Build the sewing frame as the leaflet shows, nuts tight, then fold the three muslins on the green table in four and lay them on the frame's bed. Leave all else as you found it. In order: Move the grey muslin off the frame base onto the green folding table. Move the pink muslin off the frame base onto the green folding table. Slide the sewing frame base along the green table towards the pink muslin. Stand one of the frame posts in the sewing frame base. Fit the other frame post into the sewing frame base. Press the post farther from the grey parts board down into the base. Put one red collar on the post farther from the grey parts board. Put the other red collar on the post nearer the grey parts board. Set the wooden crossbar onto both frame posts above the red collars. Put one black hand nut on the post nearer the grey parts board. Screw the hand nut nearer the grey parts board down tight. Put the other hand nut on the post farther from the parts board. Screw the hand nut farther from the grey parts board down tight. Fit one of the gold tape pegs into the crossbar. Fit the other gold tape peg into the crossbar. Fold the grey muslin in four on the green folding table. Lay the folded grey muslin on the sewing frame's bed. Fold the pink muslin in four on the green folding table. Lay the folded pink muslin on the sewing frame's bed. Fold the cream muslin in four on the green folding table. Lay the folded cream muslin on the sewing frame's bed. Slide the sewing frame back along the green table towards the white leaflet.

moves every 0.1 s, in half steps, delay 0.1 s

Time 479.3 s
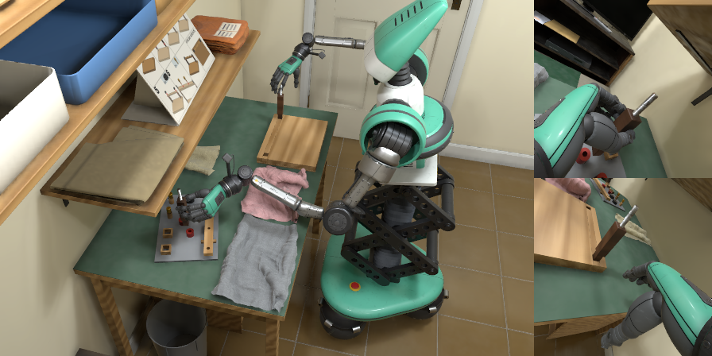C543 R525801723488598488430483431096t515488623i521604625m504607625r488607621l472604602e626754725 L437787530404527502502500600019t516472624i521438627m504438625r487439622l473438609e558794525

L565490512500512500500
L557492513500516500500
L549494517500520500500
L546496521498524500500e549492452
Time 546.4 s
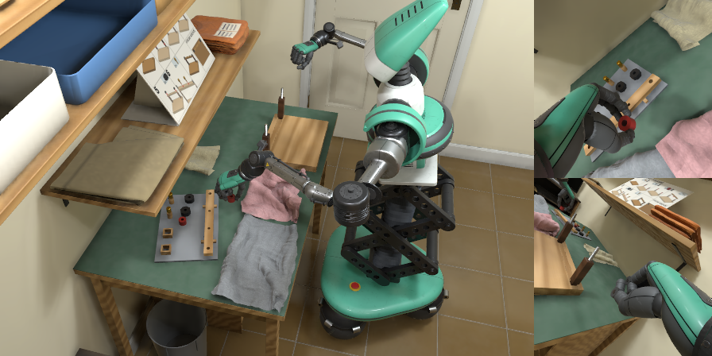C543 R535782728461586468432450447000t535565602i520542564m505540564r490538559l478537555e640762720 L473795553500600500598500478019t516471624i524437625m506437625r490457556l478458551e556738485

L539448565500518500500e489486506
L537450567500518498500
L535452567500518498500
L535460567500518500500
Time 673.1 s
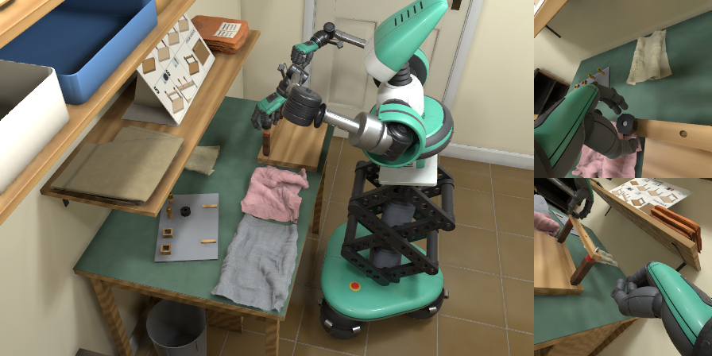C543 R535782728461586469432450447000t535565602i520542564m505540564r490538559l478537555e641762720 L502778629499600500594501534050t515486625i523421625m507420626r490460566l479461560e526708554

Lt500495500i500505500m500506500
Lt500495500i500505500m500506500
Lt500495500i500505500m500506500
Lt500495499i500505500m500506499
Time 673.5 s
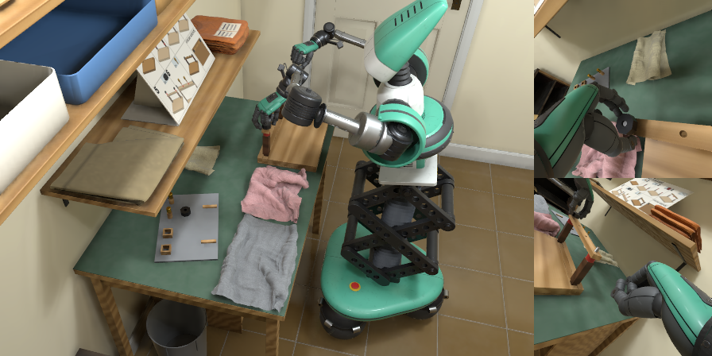C543 R535782728461586468432450447000t535565602i520542564m505540564r490538559l478537555e641762720 L502778629499600500594501534038t515481625i523426625m506428626r490460566l479461560e526708554

Lt500495499i500505500m500506499
Lt500499500i500505500m500501500
Li500505500
Lt500496499i500501499m500502499
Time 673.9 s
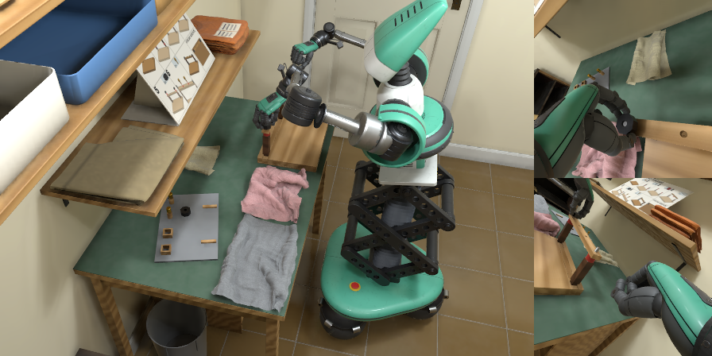C543 R535782728461586468432450447000t535565602i520542564m505540564r490538559l478537555e641762720 L502778629499600500594501534031t515478625i524432626m507432626r490460566l479461560e526708554

Lt500491498i500502499m500505498r500500497l500500498
hold
Lr500500497l501500497
Lr500500497
Li499503500r500500497l501499497
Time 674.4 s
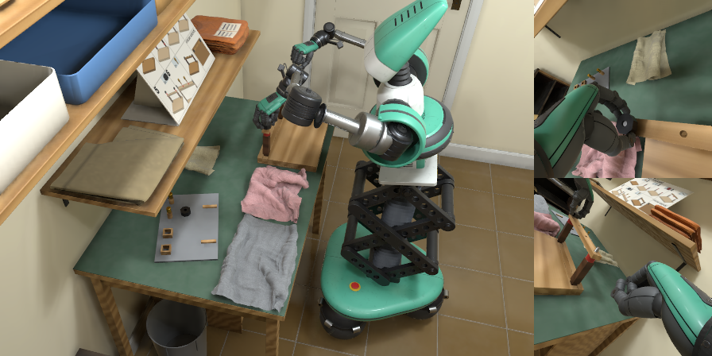C543 R535782728461586468432450447000t535565602i520542564m505540564r490538559l478537555e641762720 L502778629499600500594501534029t515477624i524432625m507432625r490460563l479461557e526708554

Lr500500497
hold
L500498500500508500500r500499498l500500498
L500500500500524500500e500494476
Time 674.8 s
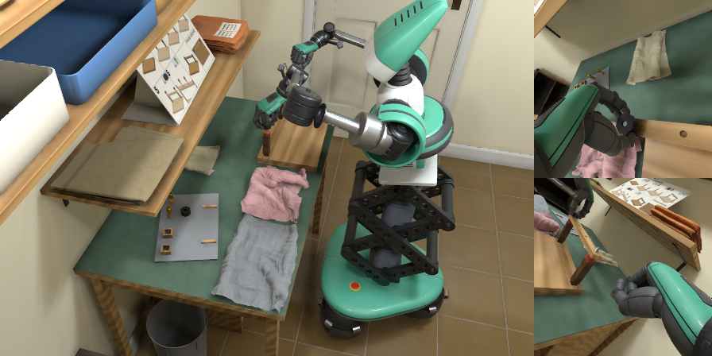C543 R535782728461586468432450447000t535565602i520542564m505540564r490538559l478537555e641762720 L502778629499600500594501534029t515477624i523432626m507432625r490460560l479460555e526708554

L500500500500536500500
L500500498500540500500i500503499r499499499l500499499
L500500500500542500500
L502500500500542498500e501498457
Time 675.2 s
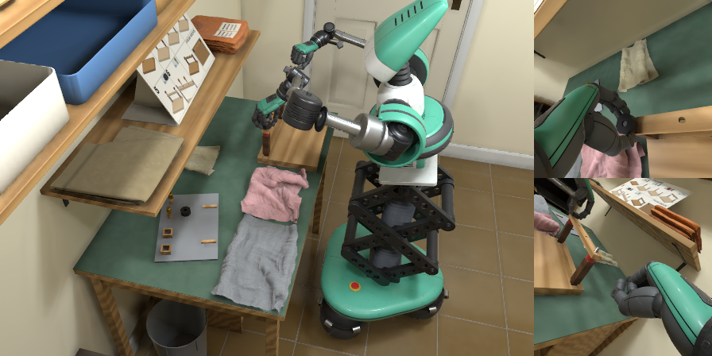C543 R535782728461586468432450447000t535565602i520542564m505540564r490538559l478537555e641762720 L502778629499600500600501509029t516477624i524432626m507432625r490459558l479460553e526708549

L502500500500542498500
L502500500500540500500
L500500500502540500500
L500500500502542500500
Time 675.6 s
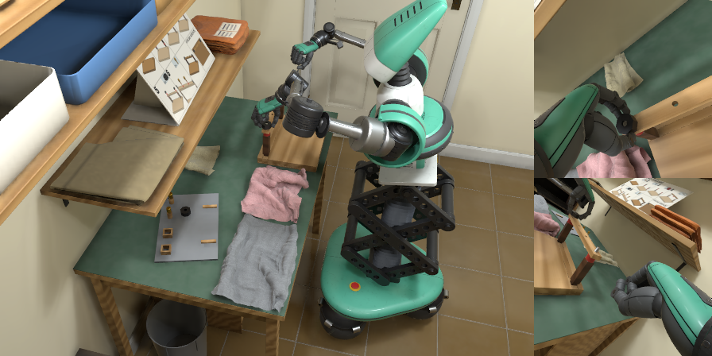C543 R535782728461586468432450447000t535565602i520542564m505540564r490538559l478537555e641763720 L502778629499600500598500480029t516477624i524432625m507432625r490459558l478459553e526708541

L500500500500542500500e505502465
L500500500500540500500
L502500500500540500500
L502500500500540500500
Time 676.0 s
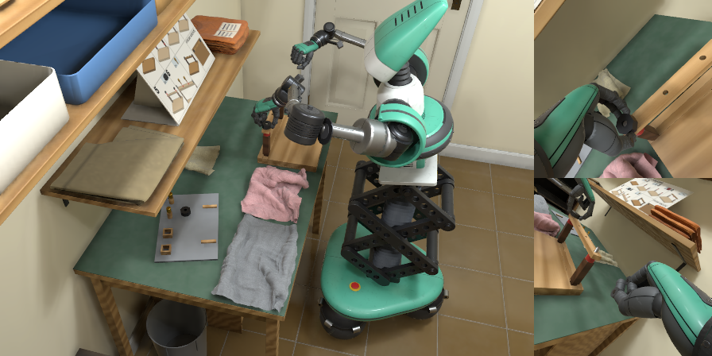C543 R535782728461586468432450447000t535565602i520542564m505540564r490538559l478537555e641762720 L502778629500600500588500452029t516477624i524432625m507432625r490459558l478459553e527709534

L500500500500542500500
L500500500502542500500
L500498500502540500500
L500500500500540500500
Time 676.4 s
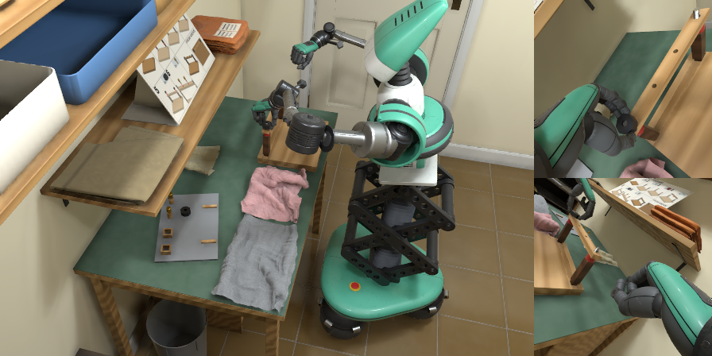C543 R535782728461586468432450447000t535565602i520542564m505540564r490538559l478537555e641762720 L502778629500600501570501429029t516477624i524432625m507432625r490458558l478459553e527712527

L500500500500542500500
L500500500500542500500e500510490
L500500500500540500500
L500500500500540500500
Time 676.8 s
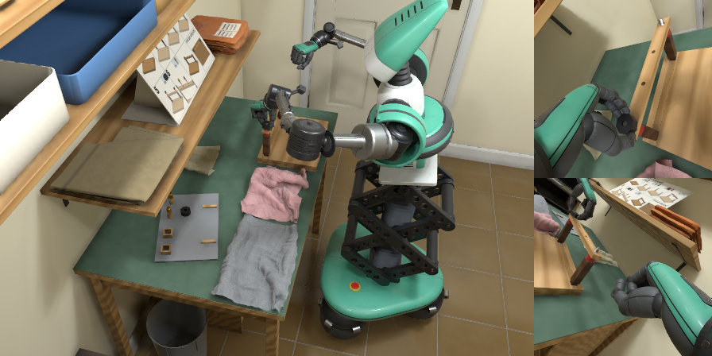C543 R535782728461586468432450447000t535565602i520542564m505540564r490538559l478537555e641762720 L502778629500600500546500411029t516477624i524432625m507432625r490458558l478459553e528715524

L500500500500542500500
L498500500500542500500
L498500500500542500500
L498500500500542500500
